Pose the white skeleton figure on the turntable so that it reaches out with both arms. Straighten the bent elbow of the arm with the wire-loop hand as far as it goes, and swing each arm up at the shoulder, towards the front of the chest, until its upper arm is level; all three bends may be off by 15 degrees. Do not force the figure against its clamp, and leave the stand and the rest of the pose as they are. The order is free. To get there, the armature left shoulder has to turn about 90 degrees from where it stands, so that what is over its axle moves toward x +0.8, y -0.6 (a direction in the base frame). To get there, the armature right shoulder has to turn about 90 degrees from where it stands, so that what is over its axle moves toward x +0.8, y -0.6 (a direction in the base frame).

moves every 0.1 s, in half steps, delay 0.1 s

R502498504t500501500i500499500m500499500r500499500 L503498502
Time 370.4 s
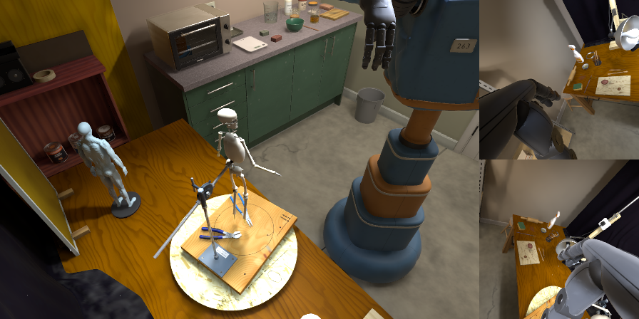C544 R577584438500600500494500400096t517487622i529606624m506607625r482607621e539557526 L672592407500600500506500600096t517513622i529394623m506393625r482393621e751557427

Rt501509502i500501500m500487502r501492501
R503496502t502518503i499487503m500487501r501487503
Rt504528503m500488501r501487502
Rt504526502i499487503m500487500r501487501
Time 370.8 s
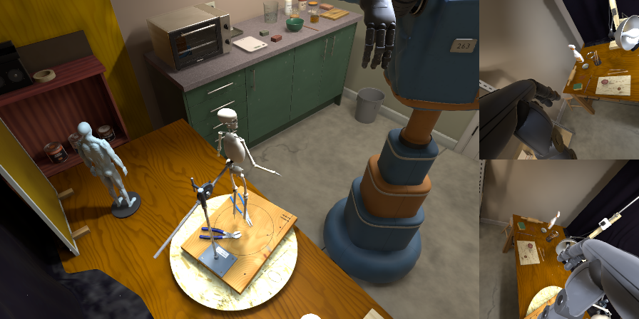C544 R578584438500600500494500400073t519505625i528596626m506594626r483595623e539558526 L672592407500600500506500600096t517513622i529394623m506393625r482393621e751557427

Rt503521499i499487501m500487499r501487501
Rt502513498i499487501m500487499r501487500
Ri499487500m500488497r501487499
Ri499489499m500488497r501487498
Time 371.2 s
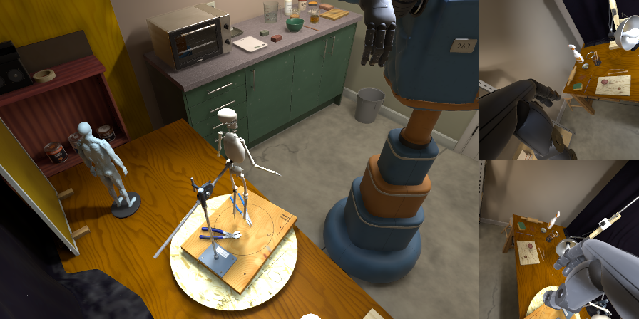C544 R578584438500600500494500400039t522525624i527582627m506580625r484580624e539558526 L672592407500600500506500600096t517513622i529394623m506393625r482393621e751557427

Ri499492499m500488497r501490498
Ri499493499m500489496r501493498
Ri499494498m500489495
Rm500489495
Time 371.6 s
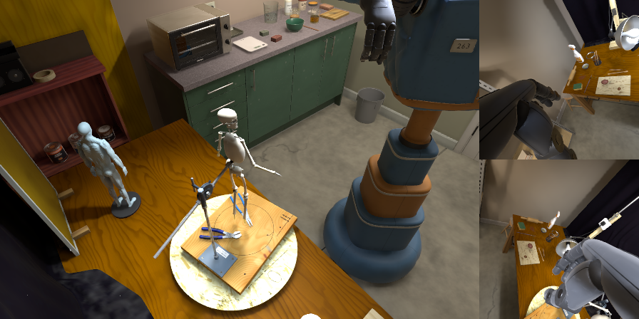C544 R577584438500600500494500400022t522527624i526570626m506563619r486567621e539558526 L672592407500600500506500600096t517513622i529394623m506393625r482393621e751557427

Ri500497499m500490494
Rm500490494
Rm500491493
R506496506m500491493
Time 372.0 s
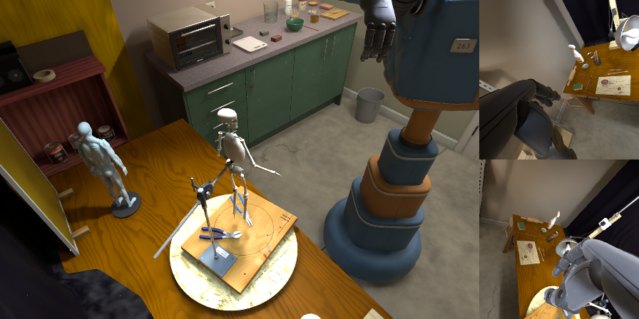C544 R578584438500600500494500400014t522527624i525567625m506550612r486567621e539558526 L672592407500600500506500600096t517513622i529394623m506393625r482393621e751557427

R506494506m500492493
Rm500492492
Rm500493492
R502498504m500493492
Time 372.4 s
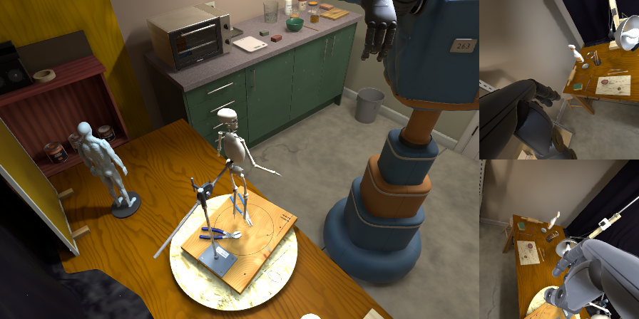C544 R578583438500600500494500400009t522527624i525567625m506539602r486567621e539558526 L672592407500600500506500600096t517513622i529394623m506393625r482393621e751557427

Rm500494492
R499506490507504492500m500496493
R495516474515512483500m500499495
R488528458522520474500m500500496
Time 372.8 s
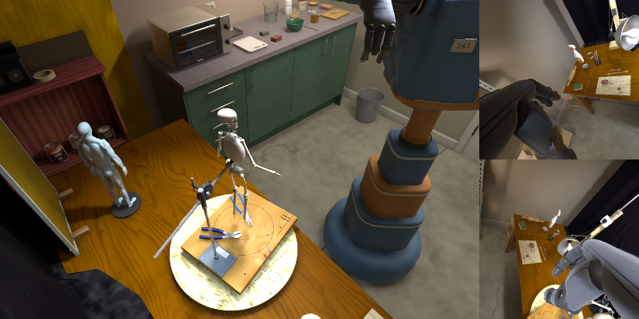C544 R577585435507600506490506401006t522527624i525567625m506534592r486567621e537561520 L672591407500600500506500600096t517513622i529394623m506393625r482393621e751557427

R482536448528528465500m500500497 L502498501
R480544444531538460500m500500498
R481544445532546458500
R483542450530550457500
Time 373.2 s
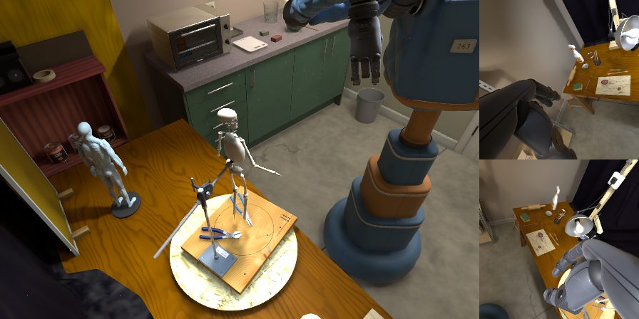C544 R574593425535592520473530409006t522527624i525567625m506534590r486567621e537577503 L672592407500600500506500600096t517513622i529394623m506393625r482393621e751557427

R483538458527554458500
R484536465524554459500
R484534468523554458500
R484532472523554458500
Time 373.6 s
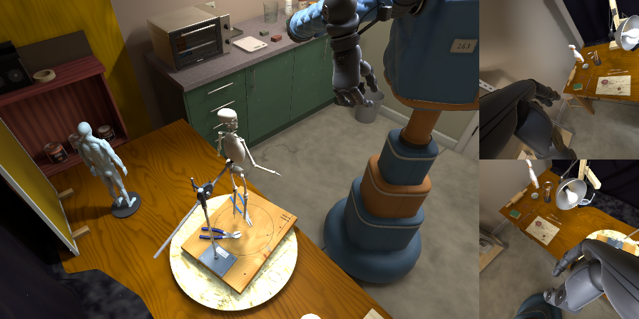C544 R571602415570569516456560434006t522527624i525567625m506534589r486567621e539586495 L672591407500600500506500600096t517513622i529394623m506393625r482393621e751557427

R484530476523554458500
R486526480524552456500
R489524484525550454500
R491524488524548451500
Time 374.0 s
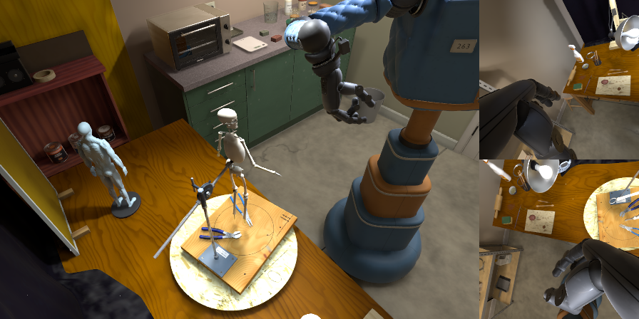C544 R567608407593536489463588470007t522527624i525567625m506534589r486567621e540591496 L672592407500600500506500600096t517513622i529394623m506393625r482393621e751557427

R492524490525546450500
R491522492528544449500
R491522492529542447500
R492520493527540446500
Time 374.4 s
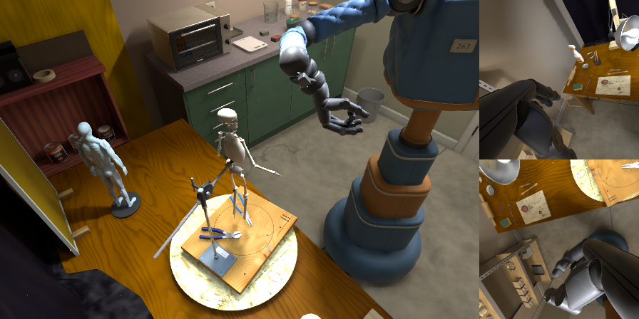C544 R565613404592504461495600498007t522527624i525567625m506534589r486567621e540595500 L672592407500600500506500600096t517513622i529394623m506393625r482393621e751557427

R493520496528538445500
R492518498529536443500
R493518500528532440500
R493516500527528439500
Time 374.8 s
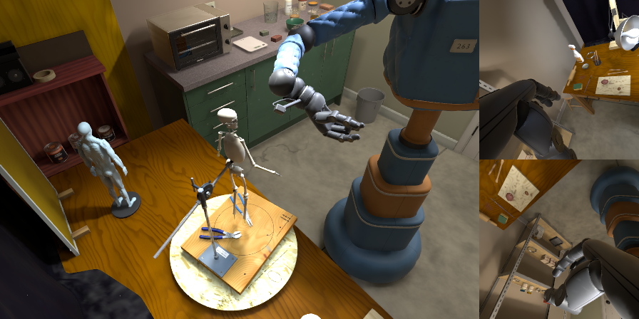C544 R562617401573478435541590515007t522527624i525567625m506534589r486567621e542601504 L672592407500600500506500600096t517513622i529394623m506393625r482393621e751557427

R493514500527526439500
R493514500528524437500
R492516502526522436500
R489514503524520435500
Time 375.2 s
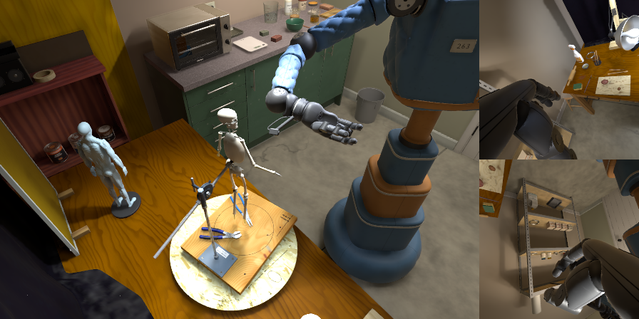C544 R558620400544465417581556520007t522527624i525567625m506534589r486567621e545609507 L672592407500600500506500600096t517513622i529394623m506393625r482393621e751557427

R489512503524518433500
R486512504522516432500
R485512505522514432500
R484512504519512432500
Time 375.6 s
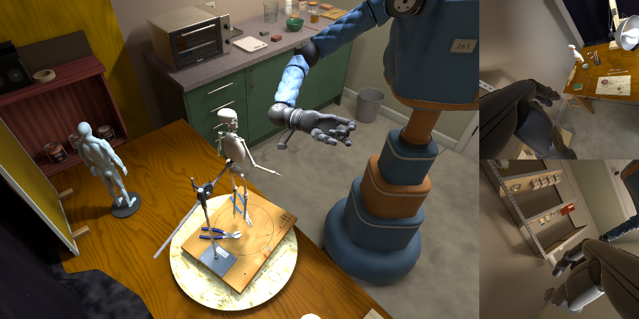C544 R553624400514466407599504514007t522527624i525567625m506534589r486567621e550618510 L672592407500600500506500600096t517513622i529394623m506393625r482393621e751557427

R483512506517510431500e523534509
R477512507514510429500e524532510
R474514508512510428500e529536510
R472516509512508428500
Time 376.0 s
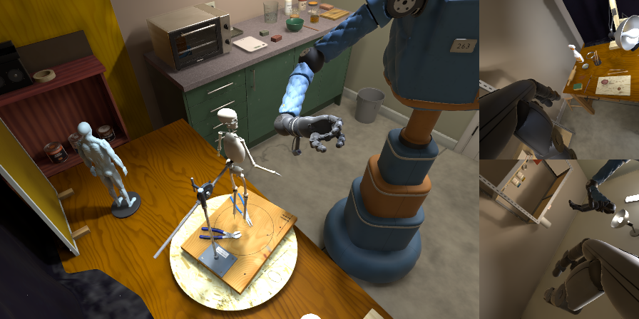C544 R547628401491477403587450504007t522527624i525567625m506534589r486567621e555625513 L672591407500600500506500600096t517513622i529394623m506393625r482393621e751557427

R469514509509508429500
R462516510507510430500
R456520511505514429500
R445524514502518429500
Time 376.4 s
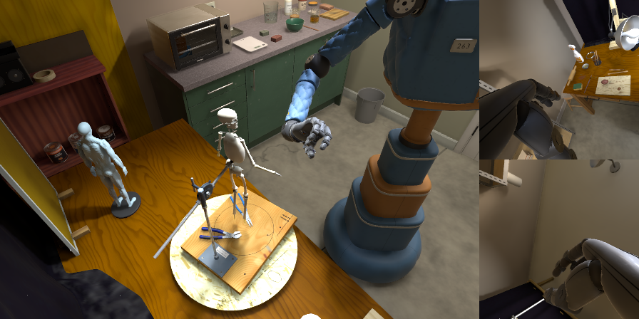C544 R537633402475493403547412494007t522527624i525567625m506534589r486567621e563632517 L672592407500600500506500600096t517513622i529394623m506393625r482393621e751557427

R436530518503520432500
R434530517504522442500
R438528515504524454500
R449522512504524470500
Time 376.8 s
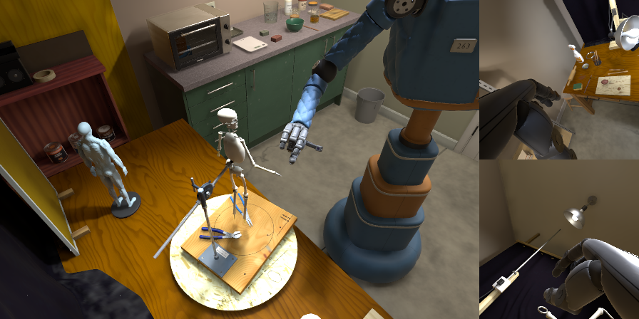C544 R524640405462509408506401488007t522527624i525567625m506534589r486567621e568637518 L672592407500600500506500600096t517513622i529394623m506393625r482393621e751557427

R462514510505518484500
R480506507504510493500
R495500504
R501496503500502500500
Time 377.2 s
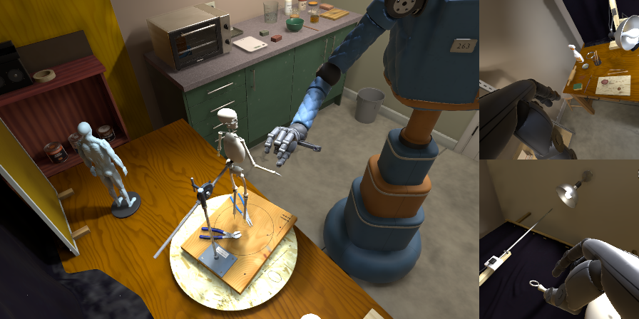C544 R516644407454517413493401485007t522527624i525567625m506534589r486567621e573640517 L672592407500600500506500600096t517513622i529394623m506393625r482393621e751557427

hold
R503496502
hold
R500496496
R489498479
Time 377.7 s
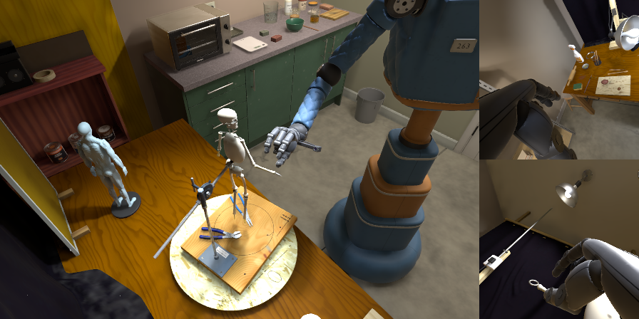C544 R516644407454517413493401485007t522527624i525567625m506534589r486567621e573640517 L672592407500600500506500600096t517513622i529394623m506393625r482393621e751557427

R479502464502500501500
R477504456
R478504459
R484502468
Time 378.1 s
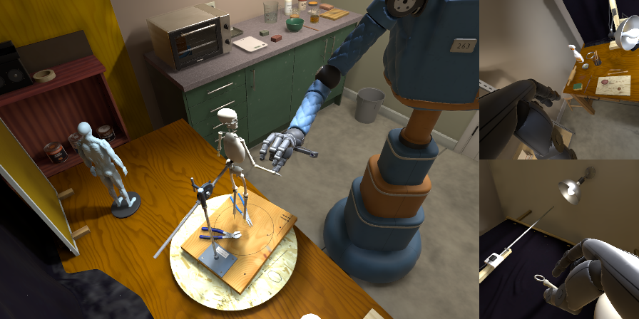C544 R511646398454517413493401485007t522527624i525567625m506534589r486567621e569638505 L672592407500600500506500600096t517513622i529394623m506393625r482393621e751557427

R489498479
R497496494
R502496501
hold
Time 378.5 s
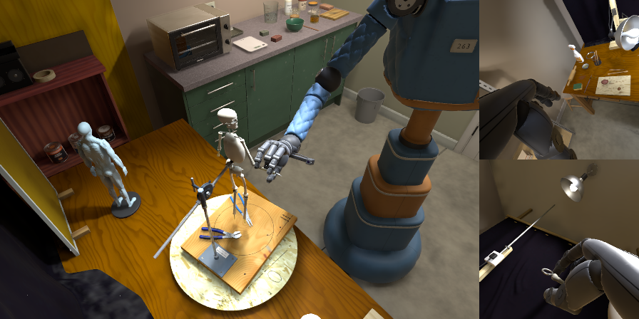C544 R509646394454517413493401485007t522527624i525567625m506534589r486567621e569636500 L672592407500600500506500600096t517513622i529394623m506393625r482393621e751557427

hold
Rt501512500i499494500
Rt503521495i499488496
Rt503522494i499488496
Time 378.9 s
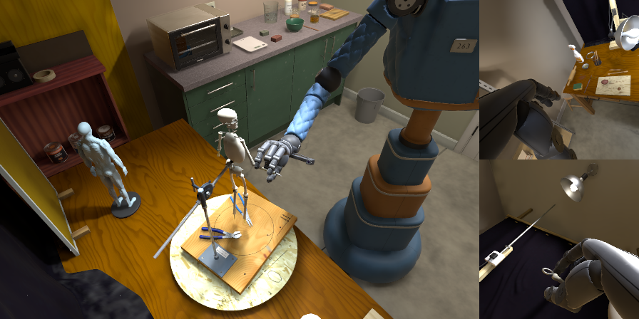C544 R509646394454517413493401484000t523533624i525563625m506534589r486567621e569636500 L672592407500600500506500600096t517513622i529394623m506393625r482393621e751557427

Rt503519493i499488496
Ri499489495
hold
Ri499489495
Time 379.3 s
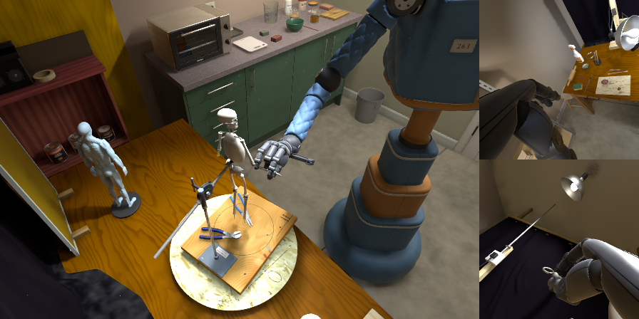C544 R509647394454517413493402484000t525546621i524554621m506534589r486567621e569636500 L672592407500600500506500600096t517513622i529394623m506393625r482393621e751557427

Ri499489494
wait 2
R503500502505500508500t501513494i499489494m500501501
R503506502509500517500t501512494i499489494
R502510501512500523500i499489494m500502502
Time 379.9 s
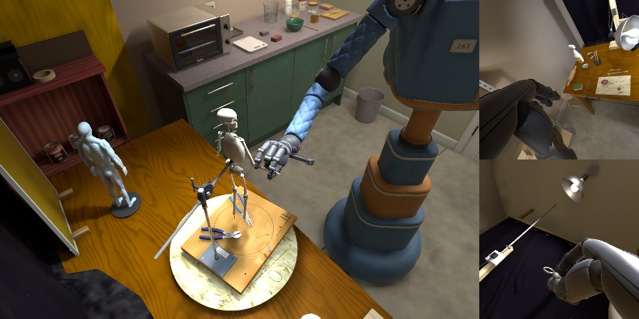C544 R509647394453517413497402482000t525545621i524553620m506534589r486567621e568636500 L672591407500600500506500600096t517513622i529394623m506393625r482393621e751557427

R500512500516502528500t501511494i499489494m500502503
R497516501518504529500t502514493m500503505
R497520501519504530500t501509496i499488494m500503507
R496522502519504530500t500507497
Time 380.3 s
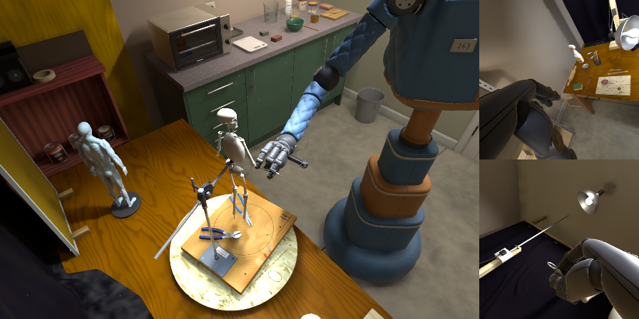C544 R508648394447515416517405472000t527551618i525559622m506535589r486567621e566633499 L672591407500600500506500600096t517513622i529394623m506393625r482393621e751557427

R495520504518506532500t499505498i499484493
R495518504518506532500i499485493m500501502
R492518505518504532500i499485494m500500501
R491518507518504532500i499486494m500499499
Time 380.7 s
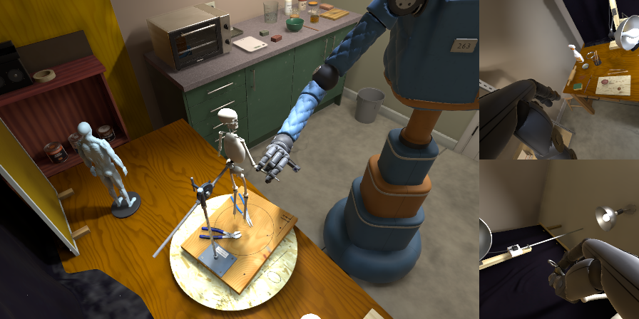C544 R506651394441512420537416460000t528550619i525561622m506534591r486567621e564632498 L672592407500600500506500600096t517513622i529394623m506393625r482393621e751557427

R490518508521506531500i499487495m500499498
R490518508521506531500m500499497
R489516510518504532500i499487495m500500497
R489514510517504531500i499488495m500501499
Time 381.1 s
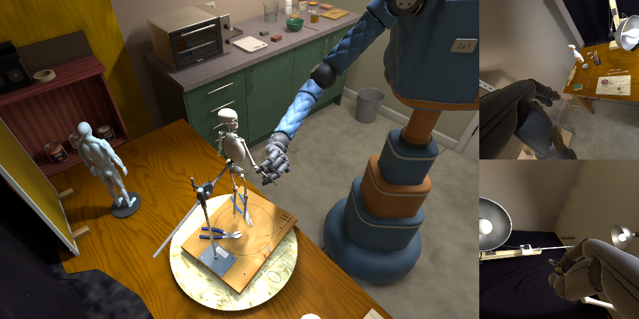C544 R504654394435508424553433448000t528550619i525561622m506533588r486567621e562630498 L672592407500600500506500600096t517513622i529394623m506393625r482393621e751557427

R489512510517506526500m500501501
R490510508515506523500
R490508508510504518500
R493508508507502511500m500500502
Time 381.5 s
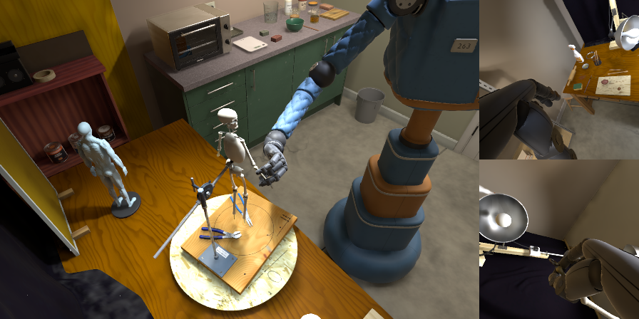C544 R503655395432503426562448441000t528551619i525561622m506534588r486567621e562630499 L672592407500600500506500600096t517513622i529394623m506393625r482393621e751557427

Ri499488495m500500503
Rm500500503
Rm500501503
hold
